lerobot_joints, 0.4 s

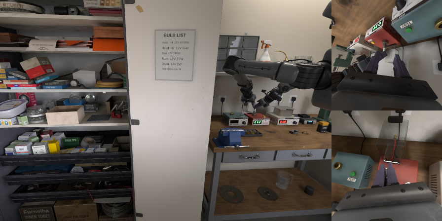R joints 90 14 -117 75 -29 -24 -52, 698 -9 30, 67 24 -70, 33 -94 0, 10. L joints 99 40 -121 97 -19 -1 97, 621 97 80, 45 -55 -70, 77 64 0, 40. Torso joints 551. Base. Camera -651 921 434, 95 -8 -30, -8 -100 1
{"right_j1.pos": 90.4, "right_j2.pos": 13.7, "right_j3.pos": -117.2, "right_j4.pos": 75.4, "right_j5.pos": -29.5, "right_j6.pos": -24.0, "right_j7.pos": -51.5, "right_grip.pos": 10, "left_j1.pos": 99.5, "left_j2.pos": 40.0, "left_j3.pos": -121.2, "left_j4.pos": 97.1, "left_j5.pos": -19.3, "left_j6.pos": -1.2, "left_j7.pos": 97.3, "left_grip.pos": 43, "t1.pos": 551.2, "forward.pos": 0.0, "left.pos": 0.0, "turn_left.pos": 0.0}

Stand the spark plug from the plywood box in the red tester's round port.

{"right_j1.pos": 89.9, "right_j2.pos": 13.0, "right_j3.pos": -119.3, "right_j4.pos": 74.9, "right_j5.pos": -27.8, "right_j6.pos": -23.8, "right_j7.pos": -50.9, "right_grip.pos": 0, "left_j1.pos": 99.5, "left_j2.pos": 40.0, "left_j3.pos": -121.2, "left_j4.pos": 97.3, "left_j5.pos": -19.4, "left_j6.pos": -1.3, "left_j7.pos": 97.3, "left_grip.pos": 43, "t1.pos": 550.6, "forward.pos": 0.1, "left.pos": 0.0, "turn_left.pos": 0.0}
